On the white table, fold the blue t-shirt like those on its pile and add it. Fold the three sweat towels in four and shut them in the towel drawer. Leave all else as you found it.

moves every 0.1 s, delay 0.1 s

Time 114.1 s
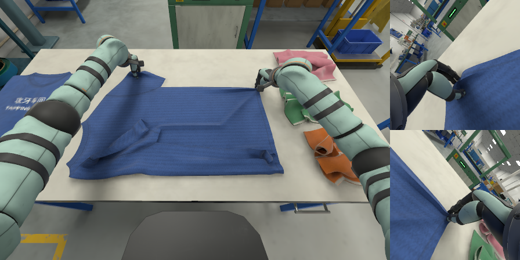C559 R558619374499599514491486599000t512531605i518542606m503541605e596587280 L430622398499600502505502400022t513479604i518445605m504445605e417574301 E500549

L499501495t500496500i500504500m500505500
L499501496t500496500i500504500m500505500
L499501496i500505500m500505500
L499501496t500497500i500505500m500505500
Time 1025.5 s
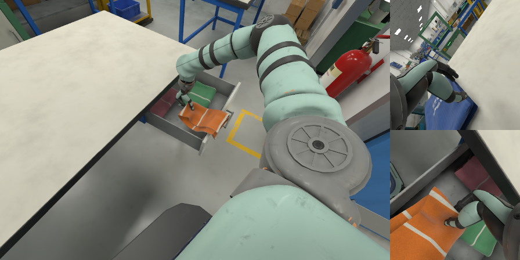C555 R504640375554579470431562538007t512521606i518540605m507541606e544543349 L363577243489598513567517428038t513486604i518436605m504435605e390578158 E457549

R499503500
R500500499
hold
hold
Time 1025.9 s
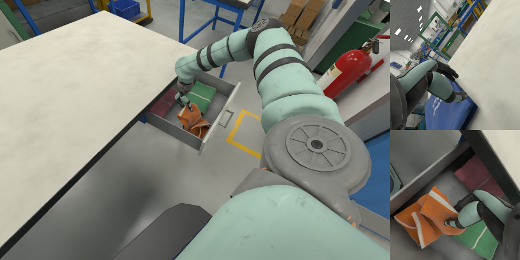C555 R503642375554579471431561538007t512521606i518540605m507541606e543545349 L363577243488598513567517428038t513486604i518436605m504435605e390578158 E457549

hold
hold
hold
hold
R499499500
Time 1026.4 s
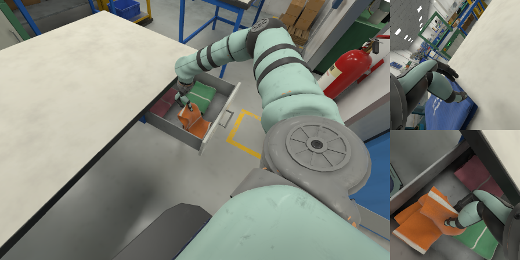C555 R503642375554579471431561538007t512521606i518540605m507541606e543545349 L363577243489598513567517428038t513486604i518436605m504435605e390578158 E457549

R497501502
R494503503
R492504503
R491505503500500501500e487507500
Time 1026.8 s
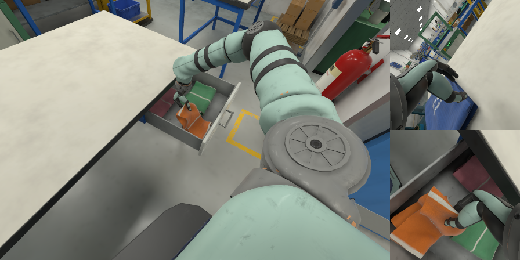C555 R501643377554579471431561538007t512521606i518540605m507541606e541547349 L363577243489598513567517428038t513486604i518436605m504435605e390578158 E457549

R491505504
R490506504501499501500
R491507503502499502500
R491507503502500503500
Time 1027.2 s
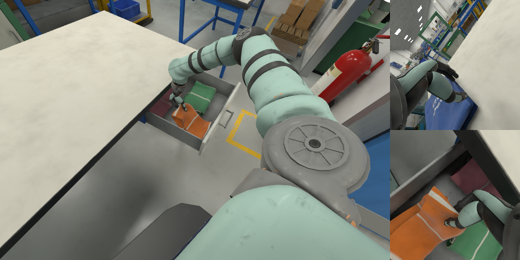C555 R496647379553580471430560538007t512521606i518540605m507541606e536550349 L363577243489598513567517428038t513486604i518436605m504435605e390578158 E457549

R491507503502499504500
R492507503503499504500
R492508502503499505500
R493508501503498506500
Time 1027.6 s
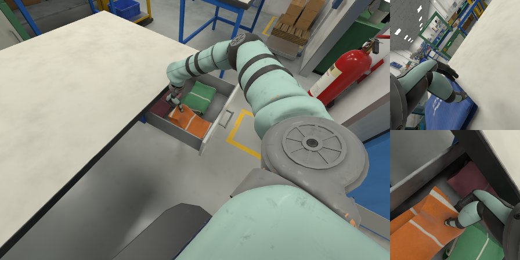C555 R491651381548584475425554539007t512521606i518540605m507541606e533555349 L363577243489598513567517428038t513486604i518436605m504435605e390578158 E457549

R495507500504497507500
R497504500504498507500
R499503500503499505500
R499501499501499503500
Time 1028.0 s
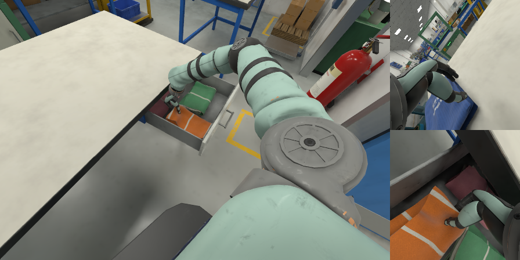C555 R489654381541589481420545539007t512522606i518541605m507542607e535557349 L363577243489598513567517428038t513486604i518436605m504435605e390578158 E457549

hold
hold
hold
R501498499500500501500
R500499499501500502500t502522494i499493497m497495497
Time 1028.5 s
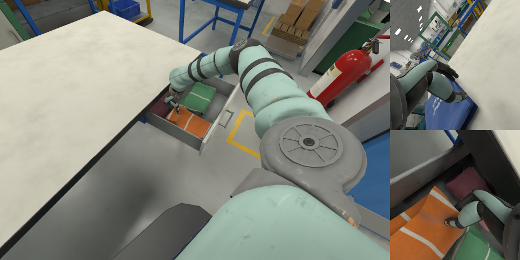C555 R489655381540590481419544539007t512522606i518541605m507542607e536557349 L363577243489598513567517428038t513486604i518436605m504435605e390578158 E457549

R499499500502500503500t501503499i501513502m497511500
R500499500502499504500t500482499i500531502m497530500
R500499500502499505500t500475499i500535499m498534499
R499500500502500504500t500473498i499530497m499527498
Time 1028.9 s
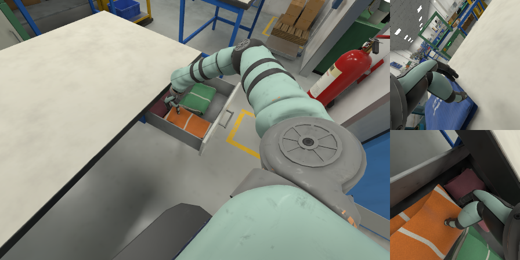C555 R489655381535592484417539539031t513516606i519560608m504560607e537557349 L363577243489598513567517428038t513486604i518436605m504435605e390578158 E457549

R499500499502500504500t500486499i499515498m499515498
R499499499502499504500t500495499i499505499
R500498500502499504500
R500499500502500504500t500501500i500499500
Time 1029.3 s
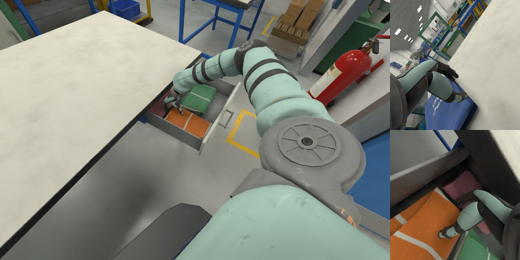C555 R488655382530595487414532539071t512497604i517581605m503580605e539557349 L363577243489598513567517428038t513486604i518436605m504435605e390578158 E457549

R500499500502500505500
R500498499502500505500
R499498499502500504500
R500498500502500504500
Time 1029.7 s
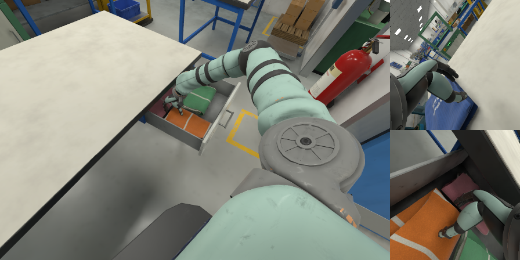C555 R487656382523597489412525540071t512498604i518581605m503581605e542557348 L363577243489598513567517428038t513486604i518436605m504435605e390578158 E457549

R500498500502500504500
R500499499502500504500
R500499499502500504500
R500498499502500504500
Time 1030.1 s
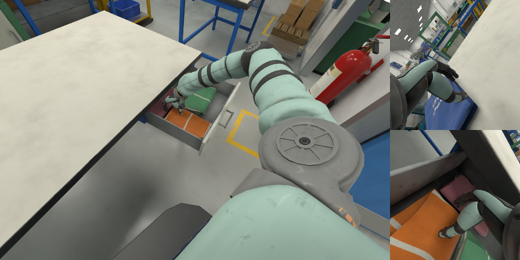C555 R486656382517598493411519541071t512498604i518581605m503581605e544557348 L363577243489598513567517428038t513486604i518436605m504435605e390578158 E457549

R500498500502500504500
R500498500502500504500
R500498499502500505500
R500499499502500505500
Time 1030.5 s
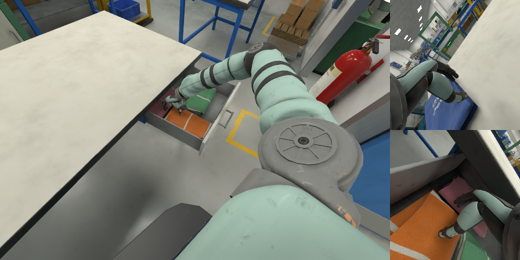C555 R486655383511599495410512541071t512498604i518581605m503581605e546558348 L363577243489598513567517428038t513486604i518436605m504435605e390578158 E457549

R500499499501500504500
R501498499501500502500e500500500
Re497498501
hold
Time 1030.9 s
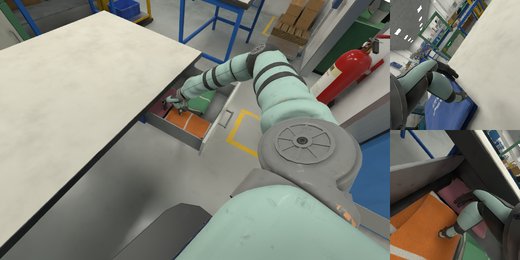C555 R486656383506600497409507542071t512498604i518581605m503581605e548558348 L363577243489598513567517428038t513486604i518436605m504435605e390578158 E457549

hold
R502494498
R505490496
R507486495500501500500
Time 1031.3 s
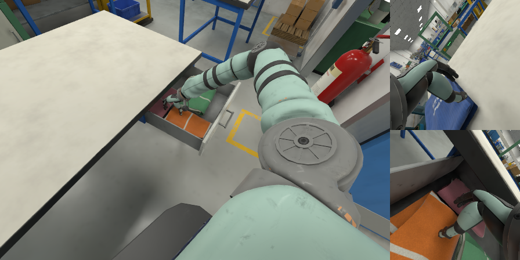C555 R487654382506600497409507542071t512498604i518581605m503581605e548557348 L363577243489598513567517428038t513486604i518436605m504435605e390578158 E457549

R509482494
R511478493500502500500
R512476492
R513476491500502501500
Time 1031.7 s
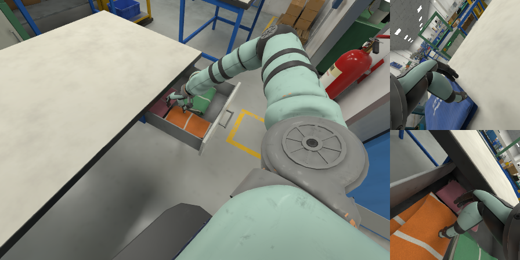C555 R492645380506600498410506544071t512498604i518581605m503581605e552544348 L363577243489598513567517428038t513486604i518436605m504435605e390578158 E457549

R513476491500503501500
R513477491
R514479491500502500500
R515480491500502501500
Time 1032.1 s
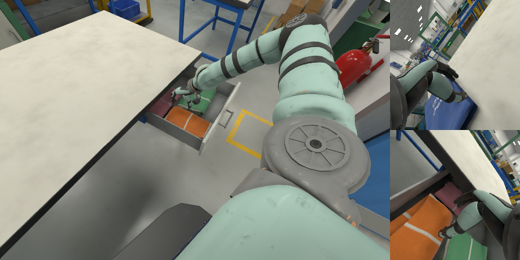C555 R497635377505600498412505547071t512498604i518581605m503581605e562538344 L363577243489598513567517428038t513486604i518436605m504435605e390578158 E457549

R517481491501502502500
R518482490501502503500
R519483489501502503500
R518485490502502503500
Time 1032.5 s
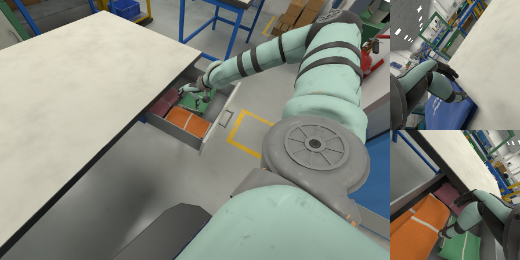C555 R504628374501600499413501550071t512498604i518581605m503581605e571535340 L363577243489598513567517428038t513486604i518436605m504435605e390578158 E457549

R517488490502502503500
R514491492501502502500
R509494494500501502500
R504497496
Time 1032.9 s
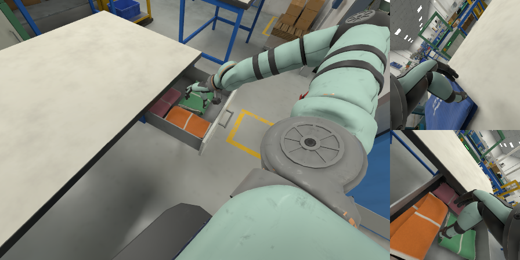C555 R511623371498600502415497552071t512498604i518581605m503581605e580532334 L363577243488598513567517428038t513486604i518436605m504435605e389578158 E457549

R502498498
hold
hold
hold
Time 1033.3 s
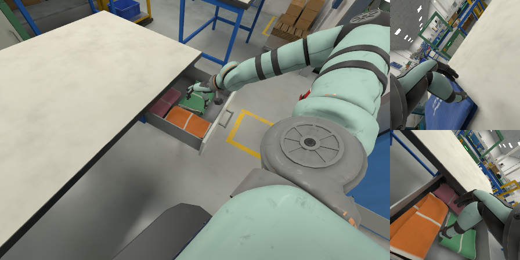C555 R511623370497600502415496552071t512498604i518581605m503581605e581531333 L363577243489598513567517428038t513486604i518436605m504435605e390578158 E457549

hold
Re502505500
Re504508499
hold
Re504507499
